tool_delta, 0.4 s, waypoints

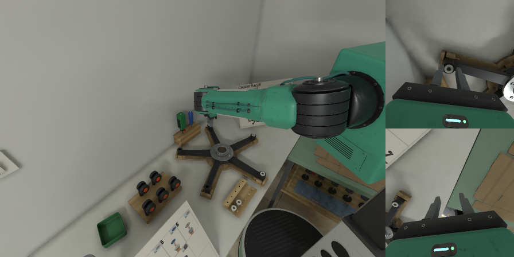R 598 685 834, 0 100 0, 99 0 -17, 47. L 78 773 952, -2 100 0, 30 1 -95, 31. Base. Camera 852, -3 65 76, 100 5 0

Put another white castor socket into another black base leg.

R499500500500500500500 L481637472500501512500 B500500500
